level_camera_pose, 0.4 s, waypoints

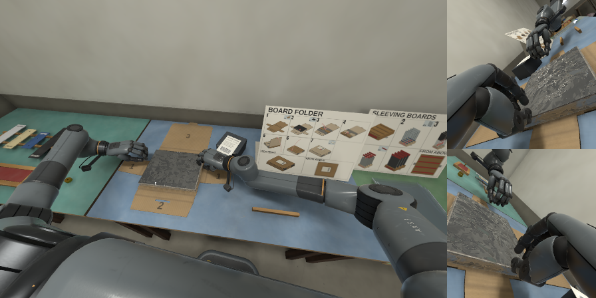R -85 561 373, -42 87 27, -73 -49 47, 7, tips 22 42 120, 25 67 124, 6 64 124, -14 67 121. L -383 566 415, 50 86 11, -84 51 -19, 5, tips 22 -42 119, 25 -66 124, 6 -63 124, -14 -67 121. Base. Head 12 50. Camera 1421, 0 77 64, 100 0 0
R479640343458587527427451547007t500500500i500500500m500500500r500500500 L404642354550586511416551481005t500500500i500500500m500500500r500500500 B500500500 E500500

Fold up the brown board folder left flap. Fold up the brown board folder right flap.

R483635342458587526427451547024t495485503m500503500 L401636355550586511416551481023t495515504i500499500m500497501 E499500
